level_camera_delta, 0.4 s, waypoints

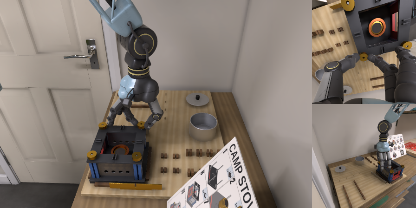R -60 493 592, -3 100 1, -94 -3 35, 21, tips 0 -24 176, 30 95 176, 0 20 178, -30 95 176. Base. Camera 634, -1 58 81, 100 2 0

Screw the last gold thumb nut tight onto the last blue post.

R500505500500500500485t500509497i500500500m500485495r500500500 B500500500
